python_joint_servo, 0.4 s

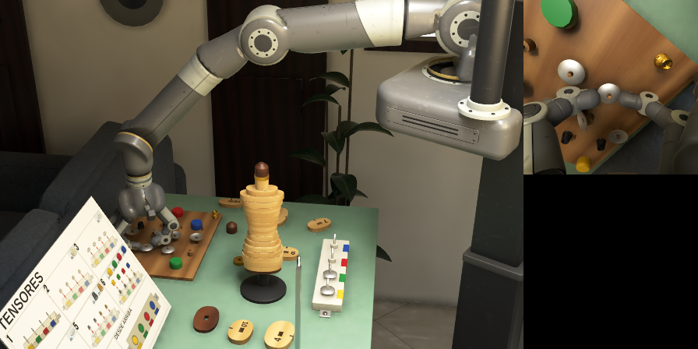R joints -31 90 -2 46 -11 51 -44, 656 343 22, 0 0 -100, 51 86 0, 21, tips 0 -25 157, 30 112 167, 0 19 160, -30 112 167. Torso joints 970. Base. Camera -520 1336 981, 56 -69 -45, -78 -63 -1
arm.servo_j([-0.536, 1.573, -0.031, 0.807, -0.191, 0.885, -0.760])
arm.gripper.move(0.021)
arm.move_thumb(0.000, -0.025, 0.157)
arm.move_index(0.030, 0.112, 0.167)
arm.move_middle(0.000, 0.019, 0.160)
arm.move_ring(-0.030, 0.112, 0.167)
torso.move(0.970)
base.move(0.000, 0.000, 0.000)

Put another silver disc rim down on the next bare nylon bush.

arm.servo_j([-0.536, 1.514, -0.029, 0.878, -0.189, 0.870, -0.756])
arm.gripper.move(0.007)
arm.move_thumb(0.000, -0.024, 0.157)
arm.move_index(0.030, 0.104, 0.172)
arm.move_middle(0.000, 0.015, 0.158)
arm.move_ring(-0.030, 0.104, 0.172)
